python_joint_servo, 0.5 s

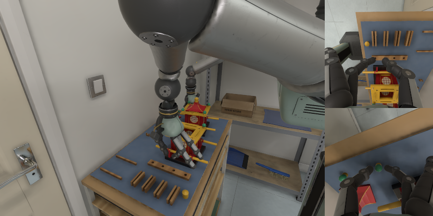R joints 92 41 -124 66 -60 15 -47, 601 -402 35, -2 1 -100, -97 26 2, 25, tips 0 -22 145, 23 102 129, 0 21 146, -23 103 129. L joints 122 51 -128 129 -69 8 -22, 420 257 188, 0 0 -100, 100 -9 0, 14, tips 0 17 145, 23 -99 133, 0 -15 146, -23 -103 129. Torso joints 789. Base. Camera 188 670 556, 48 -79 -39, -86 -51 -5
right.servo_j([1.602, 0.718, -2.169, 1.153, -1.052, 0.260, -0.815])
right.gripper.move(0.025)
right.move_thumb(0.000, -0.022, 0.145)
right.move_index(0.023, 0.102, 0.129)
right.move_middle(0.000, 0.021, 0.146)
right.move_ring(-0.023, 0.103, 0.129)
left.servo_j([2.138, 0.886, -2.233, 2.243, -1.197, 0.145, -0.389])
left.gripper.move(0.014)
left.move_thumb(0.000, 0.017, 0.145)
left.move_index(0.023, -0.099, 0.133)
left.move_middle(0.000, -0.015, 0.146)
left.move_ring(-0.023, -0.103, 0.129)
torso.move(0.789)
base.move(0.000, 0.000, 0.000)

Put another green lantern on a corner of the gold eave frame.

right.servo_j([1.603, 0.719, -2.169, 1.157, -1.051, 0.252, -0.812])
right.gripper.move(0.000)
right.move_thumb(0.000, -0.013, 0.145)
right.move_middle(0.000, 0.012, 0.146)
left.move_thumb(0.000, 0.017, 0.144)
left.move_index(0.023, -0.102, 0.129)
left.move_ring(-0.023, -0.102, 0.129)
